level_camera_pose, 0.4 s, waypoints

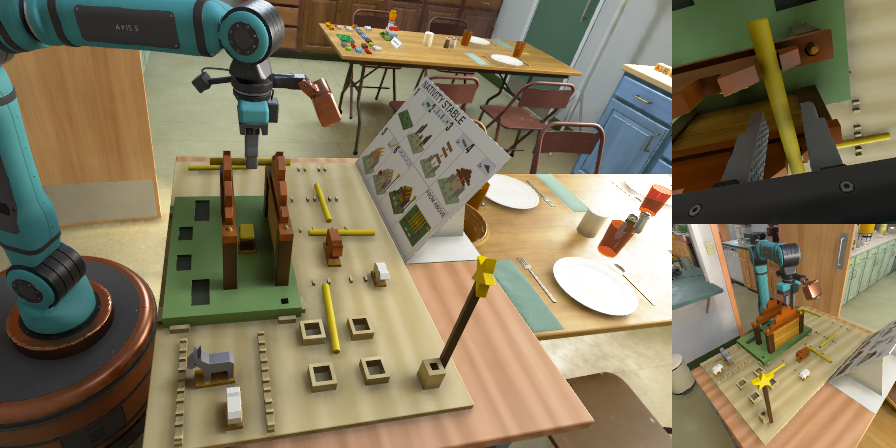R -104 414 727, 0 100 0, -22 0 98, 30. Base. Camera 1530, 8 60 80, 99 -14 0
R474604432500600500478500598030 B500500500

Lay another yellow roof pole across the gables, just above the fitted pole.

R477596440500600500493500600030
